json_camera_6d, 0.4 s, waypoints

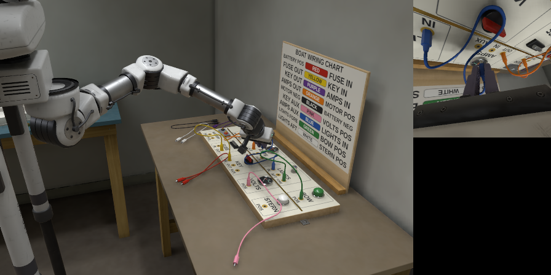R 209 26 1343, 32 41 85, -88 -19 42, 11. Base. Camera 700, -1 -90 -43
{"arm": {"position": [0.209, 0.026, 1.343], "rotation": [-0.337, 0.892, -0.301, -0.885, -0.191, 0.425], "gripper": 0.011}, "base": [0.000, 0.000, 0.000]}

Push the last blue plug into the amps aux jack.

{"arm": {"position": [0.210, 0.047, 1.354], "rotation": [-0.334, 0.893, -0.302, -0.885, -0.187, 0.426], "gripper": 0.000}, "base": [0.000, 0.000, 0.000]}
